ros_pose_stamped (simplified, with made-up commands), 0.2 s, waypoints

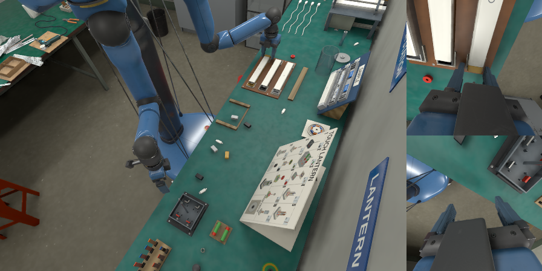R 268 -424 68, 3 -4 -100, 67 -74 5, 94. L 355 450 30, 0 0 -100, -100 0 0, 45. Base. Camera 670 -611 908, -36 42 -83, 86 49 -12
right_pose: {position: {x: 0.2682, y: -0.4239, z: 0.0676}, orientation: {x: 0.932, y: 0.361, z: 0.009, w: 0.023}}
right_gripper: {position: 0.0940}
left_pose: {position: {x: 0.3553, y: 0.4499, z: 0.0296}, orientation: {x: -0.707, y: 0.708, z: 0.001, w: 0.001}}
left_gripper: {position: 0.0450}
base: {forward: 0.0000, left: 0.0000, turn_left: 0.000}

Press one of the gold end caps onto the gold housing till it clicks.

right_pose: {position: {x: 0.2682, y: -0.4240, z: 0.0674}, orientation: {x: 0.932, y: 0.361, z: 0.009, w: 0.023}}
left_pose: {position: {x: 0.3548, y: 0.4490, z: 0.0293}, orientation: {x: -0.707, y: 0.708, z: 0.002, w: 0.001}}
left_gripper: {position: 0.0240}
base: {forward: 0.0000, left: 0.0001, turn_left: 0.000}
